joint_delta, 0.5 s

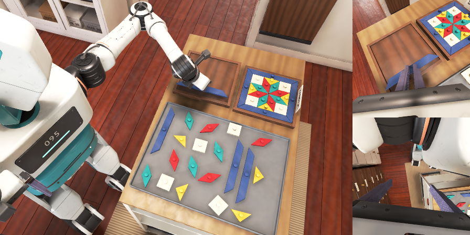R joints 123 51 -70 135 -41 104 -85, 213 -181 226, 0 0 -100, 0 100 0, 128. L joints 94 97 -91 127 -118 102 107, 320 550 64, 8 50 -86, 99 -15 0, 14. Torso joints 311. Base. Camera 599 -66 936, -28 42 -86, 83 56 1

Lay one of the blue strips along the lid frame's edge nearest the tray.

L490500492501492487508495 B500500500
